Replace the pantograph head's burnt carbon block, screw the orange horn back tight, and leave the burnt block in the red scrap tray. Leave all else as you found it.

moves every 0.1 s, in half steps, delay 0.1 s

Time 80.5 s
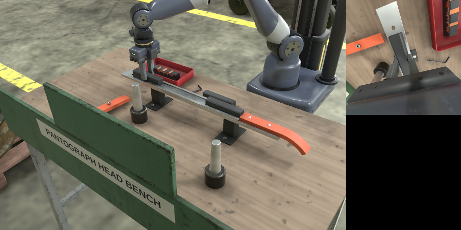C536 R469660531499600500565501576026e547576552

R574502442
R574502442
R572502442
R572502442
R574502442
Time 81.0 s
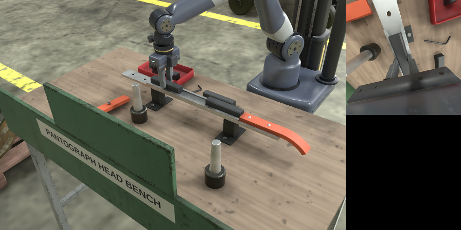C536 R486660516499600500565500576026e558569547

R572502444
R572502444
R563502452
R551502461
R538504470
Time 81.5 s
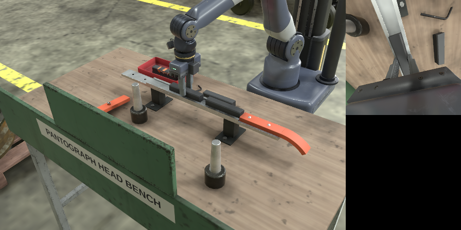C536 R503660502499600500565500576026e568566544

R530504479
R520502486
R515502491
hold
hold
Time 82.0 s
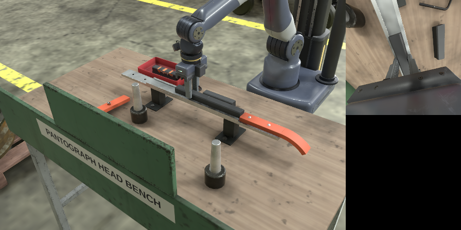C536 R507660499500600500565500576026e570565543

R507502498
R501500502500500498518
R501500502
R500498502500500500500
hold
hold
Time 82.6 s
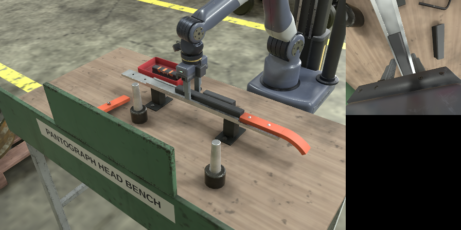C536 R507660499500600500565500576044e570565543

R500492502
R500484502
R503474505
R509466513500500500503
R522466528
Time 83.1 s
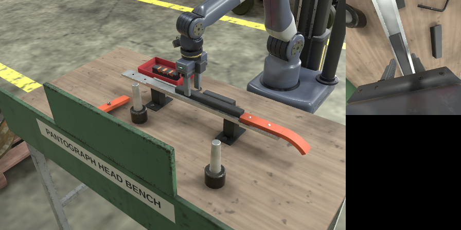C536 R507656500500600500565500576045e571564544

R535474544
R547496559
R555520569500498500500
R555542569
R550558564
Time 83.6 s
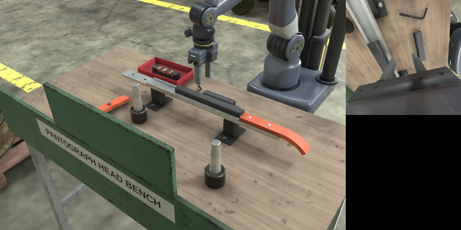C536 R519655514500600500564500577047e583559553

R541560551
R533552541
R522534526
R513520515
R504510507
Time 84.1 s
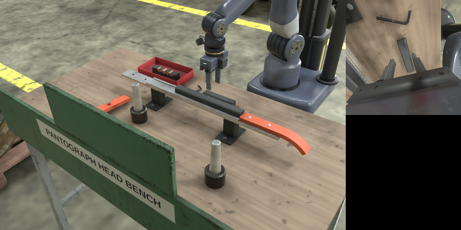C536 R528668525500600500564500577047e587558557

R501504504
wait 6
R500500500
hold
R500502500
hold
R500500500
